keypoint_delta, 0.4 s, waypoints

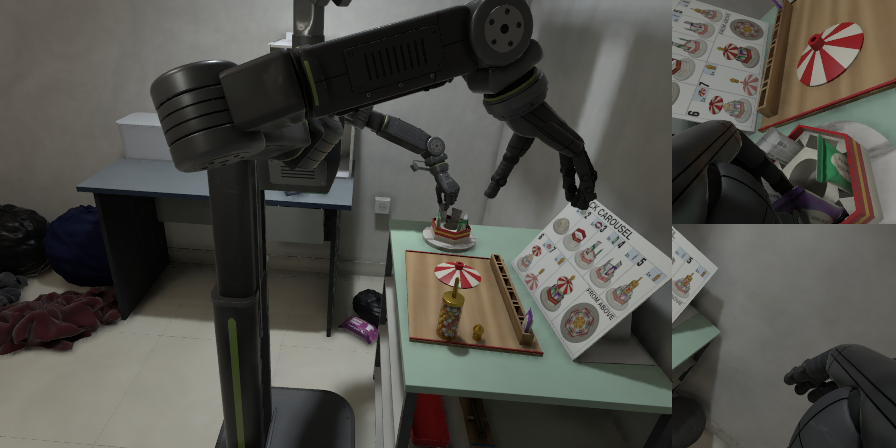R 250 199 493, 0 100 0, 100 0 -4, 81, tips 13 -10 103, 18 89 104, 3 90 105, -11 90 102, -24 88 86. L 396 611 1357, 8 99 8, -49 -3 87, 4, tips 13 -27 104, 13 -50 106, 6 -37 60, -8 -34 54, -18 -33 49. Base. Camera 720, 2 45 89, 100 -5 0

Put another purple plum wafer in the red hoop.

R501500500499500500499500500 L513520510485501488480501496t500498500i501503500m500500500r500500500l500500501 B500500500
